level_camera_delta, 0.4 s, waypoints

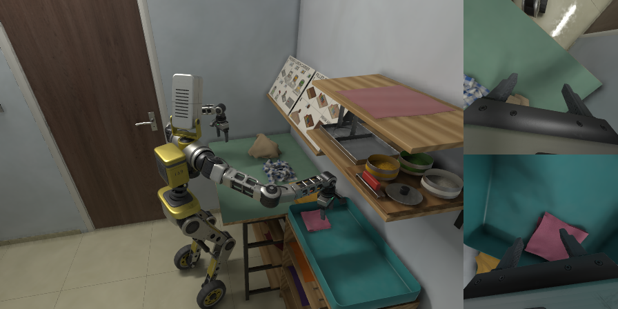R 427 966 968, 13 99 1, -68 9 -73, 74. L -104 863 1602, 1 100 0, -56 0 83, 90. Base. Camera 1826, -3 53 85, 100 5 0

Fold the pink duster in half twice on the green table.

R454498515503536507487 L500500500 B500500500
